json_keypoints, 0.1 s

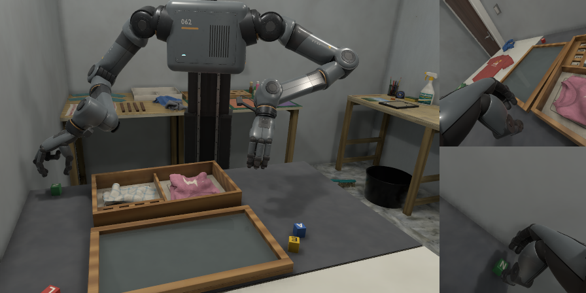R 426 -435 85, 2 -8 -100, 36 -93 8, 44, tips 17 17 124, 26 77 125, 6 77 124, -13 40 67. L 407 179 151, 0 -9 -100, -100 5 0, 33, tips 17 -22 124, 26 -71 124, 6 -71 125, -15 -71 121. Base. Camera 1332 114 541, -93 -4 -36, -6 100 4
{"right": {"points": [423.3, -424.7, 204.1, 414.6, -404.9, 81.8, 437.8, -464.1, 87.2], "thumb": [16.8, 16.7, 123.7], "index": [26.3, 76.9, 124.9], "middle": [5.6, 77.3, 124.4], "ring": [-13.1, 40.3, 66.5]}, "left": {"points": [407.4, 190.4, 270.1, 381.0, 180.5, 150.5, 433.5, 177.9, 150.7], "thumb": [17.0, -22.1, 123.9], "index": [25.7, -70.8, 124.5], "middle": [5.6, -71.5, 124.8], "ring": [-14.7, -71.1, 121.1]}, "base": [0.0, 0.0, 0.000]}

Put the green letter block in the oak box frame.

{"right": {"points": [423.3, -429.5, 191.0, 415.1, -409.4, 68.7, 435.3, -469.7, 74.1], "thumb": [16.9, 16.4, 123.9], "index": [26.4, 76.6, 124.9], "middle": [5.6, 77.8, 124.5], "ring": [-13.1, 40.3, 66.6]}, "left": {"points": [407.5, 190.5, 270.0, 381.0, 180.5, 150.4, 433.7, 177.9, 150.6], "thumb": [17.0, -21.4, 123.9], "index": [25.8, -71.1, 124.9], "middle": [5.6, -71.2, 124.3], "ring": [-14.3, -71.7, 120.6]}}
